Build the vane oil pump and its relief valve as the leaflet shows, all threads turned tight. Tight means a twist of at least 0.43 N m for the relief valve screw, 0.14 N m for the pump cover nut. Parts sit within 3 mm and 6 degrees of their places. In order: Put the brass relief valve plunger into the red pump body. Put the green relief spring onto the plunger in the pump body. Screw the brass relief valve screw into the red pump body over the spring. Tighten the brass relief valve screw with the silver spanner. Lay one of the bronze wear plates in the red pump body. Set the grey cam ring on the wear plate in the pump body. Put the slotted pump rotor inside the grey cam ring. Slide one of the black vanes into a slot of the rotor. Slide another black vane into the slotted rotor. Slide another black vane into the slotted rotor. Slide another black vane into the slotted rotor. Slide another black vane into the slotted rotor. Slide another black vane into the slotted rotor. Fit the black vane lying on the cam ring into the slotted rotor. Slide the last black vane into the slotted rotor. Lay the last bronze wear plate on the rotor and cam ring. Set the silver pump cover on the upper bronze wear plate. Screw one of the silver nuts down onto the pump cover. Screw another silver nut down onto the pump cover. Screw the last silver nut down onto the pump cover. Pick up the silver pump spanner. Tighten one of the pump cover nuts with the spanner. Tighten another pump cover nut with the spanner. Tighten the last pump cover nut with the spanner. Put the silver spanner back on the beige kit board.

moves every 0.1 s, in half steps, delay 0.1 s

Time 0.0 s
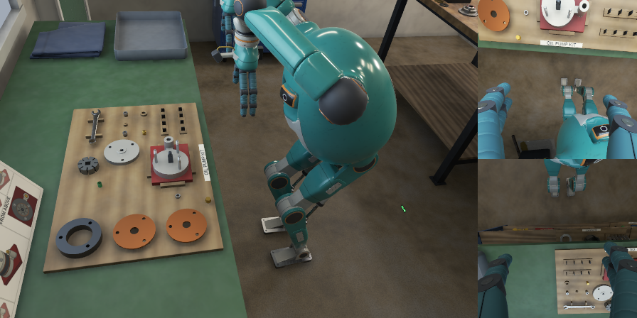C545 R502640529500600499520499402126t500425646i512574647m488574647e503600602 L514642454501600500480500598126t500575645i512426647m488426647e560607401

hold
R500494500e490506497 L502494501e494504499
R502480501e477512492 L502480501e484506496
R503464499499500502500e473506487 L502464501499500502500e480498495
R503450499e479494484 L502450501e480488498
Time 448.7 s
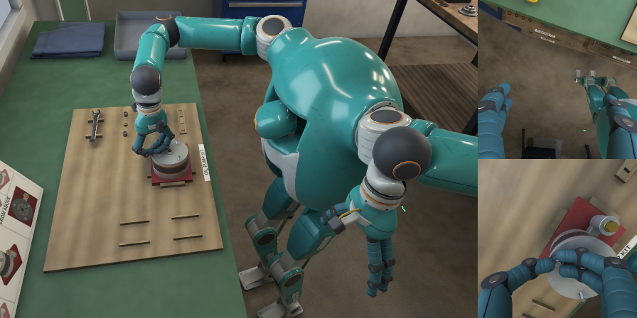C545 R454685440500600499583500556002t500489629i512507630m488509631e456632515 L560641337500600500457500590126t500575645i512426647m488426647e634595335

R498500502500604500500t500504498m500494497e500498502
R498500502500604500500t500505497i500495497
R498500502500604500500m500493496
R498500502500604500500t500506497i500494497
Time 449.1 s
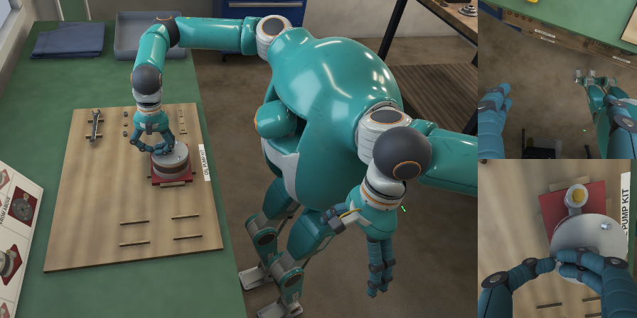C545 R454685440500600499599500483002t500489629i512507630m488509631e456632515 L560641337500600500457500590126t500575645i512426647m488426647e634595335

R500500502500604500500
R500500502500604500500
R500500502500604498500
R500500502500604498500e500500502
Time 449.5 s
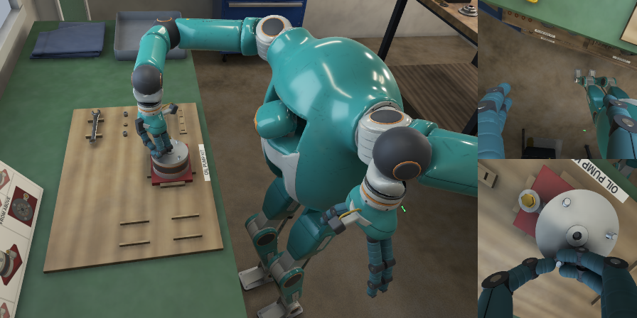C545 R454685441499600499560500420002t500489629i512507631m488509631e456633515 L560641337500600500457500590126t500575645i512426647m488426647e634595335

R500500502500604500500
R500500502500604500500
R502500502500604500500
R502500502500604500500
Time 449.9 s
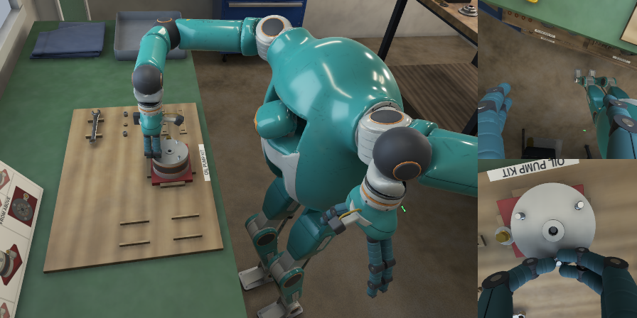C545 R455685441500600499487499401002t500489629i512507631m488509631e456634515 L560641337500600500457500590126t500575645i512426647m488426647e634595335

R502500502500602498500
R502500502500602498500
R502500500500604500500e500500498
R502500500500606500500
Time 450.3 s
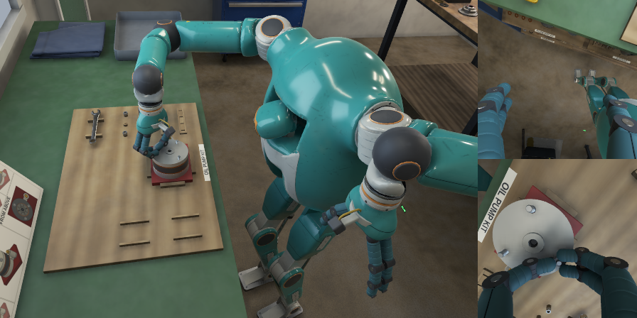C545 R455685440500600499422499437001t500489629i512507631m488509631e456635515 L560641337500600500457500590126t500575645i512426647m488426647e634595335

R502500500500604498500
R502500500500602498500
R502500500500606500500t500505498i500493496m500492496
R500500500500606500500
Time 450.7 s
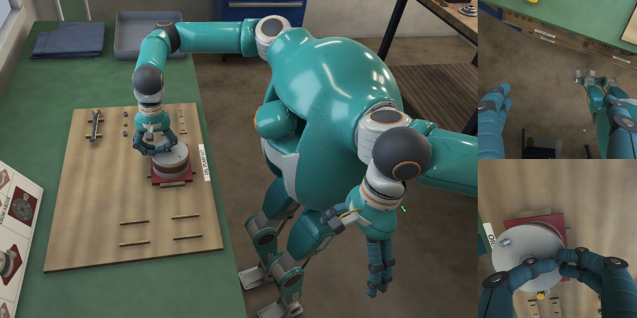C545 R455685440500600499400500509001t500489629i512507631m488509631e456637514 L560641337500600500457500590126t500575645i512426647m488426647e634595335

R500500500500604498500
R500500500500580498500
R502500500500540500500
hold
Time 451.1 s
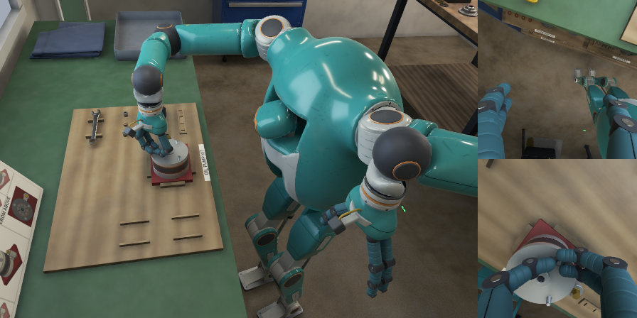C545 R455685440500600499426500567001t500489630i512506631m488509632e457638514 L560641337500600500457500590126t500575645i512426647m488426647e634595335

hold
Rt500504498i500496497m500494497
Rt500501499i500499499m500498499
Rt500499500i500501500m500501500
Rt500498500i500502500m500502500
Rt500496500i500504500m500504500
Rt500495500i500505500m500505500
R500500500500500500500t500493500i500512500m500508500
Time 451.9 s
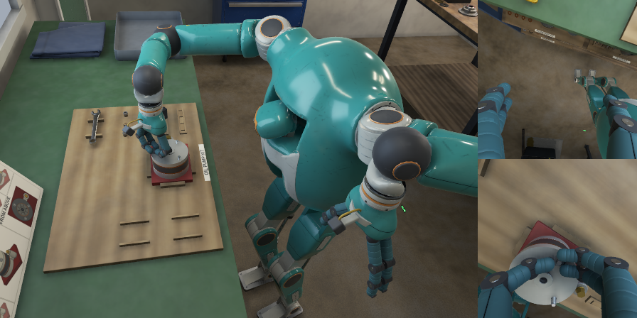C545 R455685440499600499427500568006t500486630i512509631m488511632e457638514 L560641337500600500457500590126t500575645i512426647m488426647e634595335

R500500500t500495500i500512500m500506499
Ri500508500
Ri500502500
R500496500i500499500
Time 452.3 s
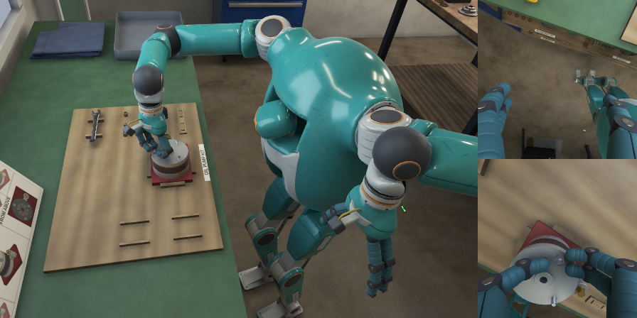C545 R455685440499600499427500568020t500481630i512520631m488518631e457638514 L560641337500600500457500590126t500575645i512426647m488426647e634595335

R500478500
R500460500i500499500
R500470500
R500490500
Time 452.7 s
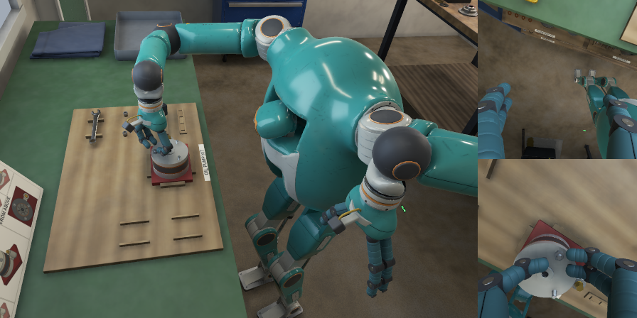C545 R455680440499600499427500568020t500480630i512518631m488518631e456635513 L560641337500600500457500590126t500575645i512426647m488426647e634595335

hold
hold
R492486510500476500500e499484508
R485476519500450500500e501476516
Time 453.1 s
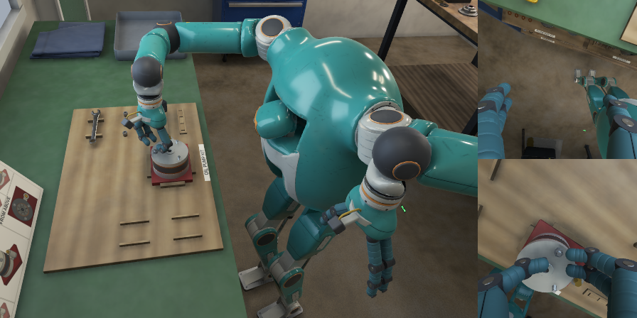C545 R454678440500600499422500563020t500480630i512518631m488518631e456634514 L560641337500600500457500590126t500575645i512426647m488426647e634595335

R478482526500430500500
R473496531500418500500
R471504533500412500500
R473506533500410500500
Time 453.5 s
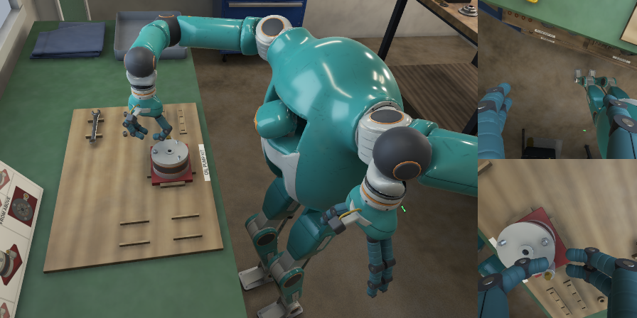C545 R449676447500600499401500511020t500480630i512518631m488518631e457632520 L560641337500600500457500590126t500575645i512426647m488426647e634595335

R473510533500412500500
R473512531500416500500
R473514531500416500500
R473518531500416500500
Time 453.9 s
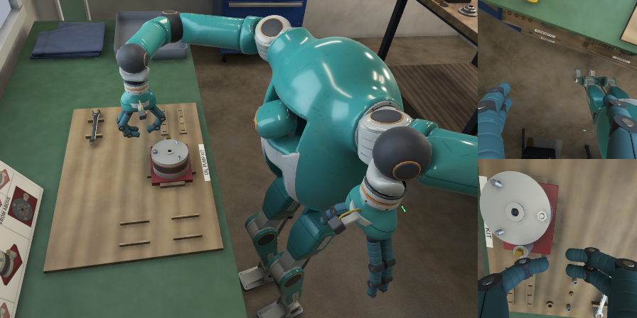C545 R443679454500600499413500450020t500480630i512518631m488518631e459632526 L560641337500600500457500590126t500575645i512426647m488426647e634595335

R475518531500416502500
R475518531500416502500e508494523
R475518531500416500500
R473518531500416500500
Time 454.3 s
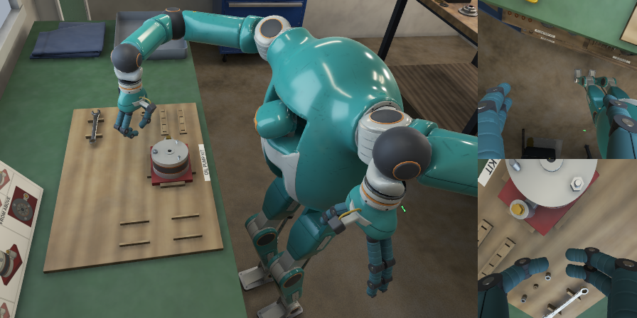C545 R438683460500600500458500409020t500480630i512518631m488518631e460631531 L560641337500600500457500590126t500575645i512426647m488426647e634595335

R475520531500416500500
R475518531500416500500
R473518531500416502500
R475518531500416502500
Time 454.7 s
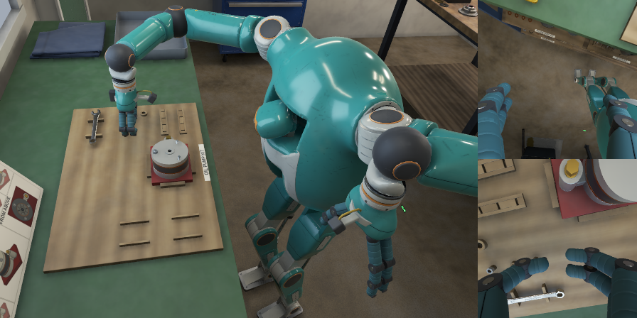C545 R432687467500600500518500402020t500480630i512518631m488518631e462632535 L560641337500600500457500590126t500575645i512426647m488426647e634595335

R475520531500416500500
R473518531500416500500
R475518531500416500500
R475520531500418500500e506494513
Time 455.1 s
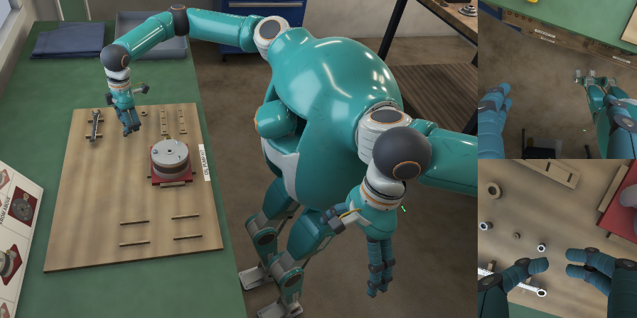C545 R427691474500600500572500430020t500480630i512518631m488518631e464632538 L560641337500600500457500590126t500575645i512426647m488426647e634595335

R478524526500428500500
R481524520498442502500
R490518512500466500500
R497506505500486500500
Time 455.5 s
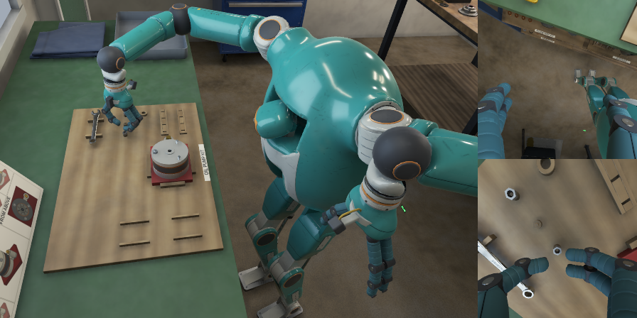C545 R423695478500600500594500465020t500480630i512518631m488518631e465633540 L560641337500600500457500590126t500575645i512426647m488426647e634595335

R500500500
hold
R500504500
R500518500500504500500
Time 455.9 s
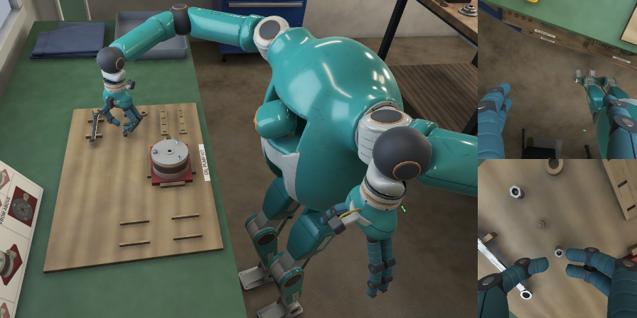C545 R423696478500600500594500467020t500480630i512518631m488518631e465633540 L560641337500600500457500590126t500575645i512426647m488426647e634595335

R500534498500506500500
R502536498
R502528500
R500514500
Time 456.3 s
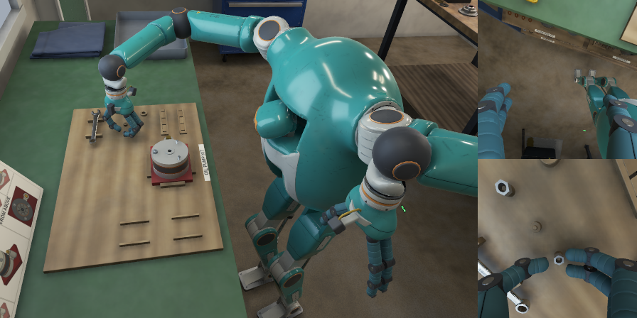C545 R423702478500600500593500464020t500480630i512518631m488518631e465636539 L560641337500600500457500590126t500575645i512426647m488426647e634595335

hold
R500500500
hold
Rt500504500i500496500m500496500
Rt500505500i500495500m500495500
Ri500495500m500495500
Rt500504500i500495500m500495500
